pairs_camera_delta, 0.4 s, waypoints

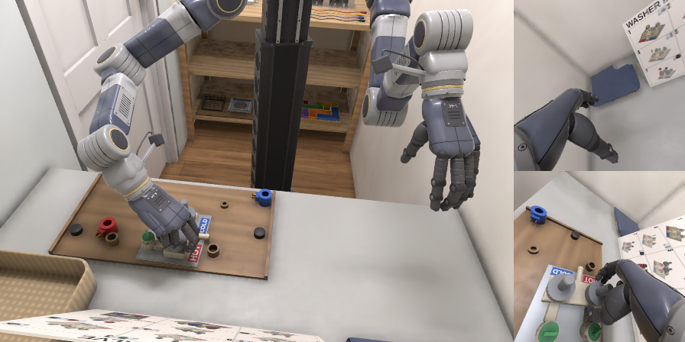R -170 140 739, -4 74 67, 89 33 -31, 55, tips 16 11 124, 24 81 125, 6 82 125, -10 41 66, -22 39 59. L 282 14 602, -5 75 65, -14 -65 74, 96, tips 15 12 123, 21 -106 124, 4 -106 125, -13 -107 122, -28 -104 102. Base. Camera 657, 4 -74 -67

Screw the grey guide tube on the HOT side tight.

R: position x=+0 y=+0 z=-1 rotation rx=+1.5 ry=-35.9 rz=-32.5 grip=+1 index index_x=+0 index_y=+0 index_z=+0 middle middle_x=+0 middle_y=+1 middle_z=+0 ring ring_x=+0 ring_y=+0 ring_z=-1 little little_x=+0 little_y=+0 little_z=+1 | L: position x=+0 y=+1 z=+0 | base forward=+0 left=+0 turn_left=+0.0
